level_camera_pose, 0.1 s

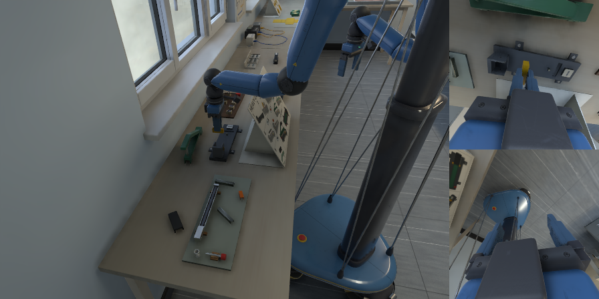R 528 505 1199, 0 100 0, 81 0 59, 94. L -67 648 1001, 1 100 -1, 22 1 97, 11. Base. Camera 1501, -4 61 79, 100 6 0
R632626550500600500581500559094 L483662500501600499522501597011 B500500500

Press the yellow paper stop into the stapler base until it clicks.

L488666514501600500523500597000
